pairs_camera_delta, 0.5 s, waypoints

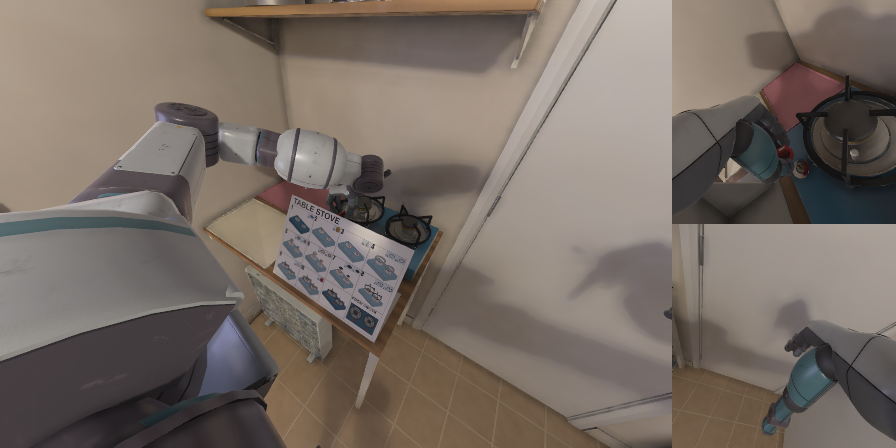R 652 220 417, 0 74 67, 71 -47 52, 119, tips 21 -14 152, 30 130 154, 6 130 154. L 25 -41 851, 0 74 68, 72 47 -51, 23, tips 21 -36 153, 30 -79 154, 6 -80 154. Base. Head 45 42. Camera 689, 0 -74 -67

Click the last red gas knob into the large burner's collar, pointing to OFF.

R: position x=+0 y=+0 z=+0 rotation rx=+0.1 ry=+0.0 rz=+0.0 index index_x=+0 index_y=+0 index_z=+0 middle middle_x=+0 middle_y=+0 middle_z=+0 | L: position x=+11 y=+24 z=+14 rotation rx=-0.5 ry=-0.3 rz=-0.4 grip=-15 thumb thumb_x=+4 thumb_y=-19 thumb_z=-5 index index_x=+0 index_y=+11 index_z=-3 middle middle_x=+0 middle_y=+9 middle_z=-3 | base forward=+0 left=+0 turn_left=+0.0
